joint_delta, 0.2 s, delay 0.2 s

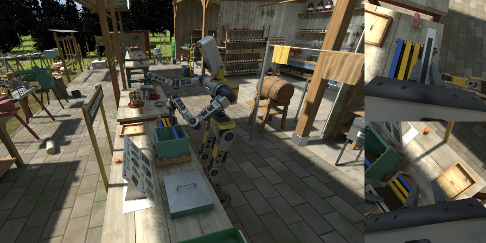R joints 70 39 -41 69 -100 94 -38, 588 -255 358, 24 43 -87, 86 -51 -1, 32. L joints 50 1 -59 96 -122 83 -15, 376 -156 256, 0 -58 -82, -100 0 0, 22. Torso joints 475. Base. Camera 657 1280 901, -22 -86 -46, -97 26 -1

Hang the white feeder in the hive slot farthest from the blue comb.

L537488520511526535526479 B500500500
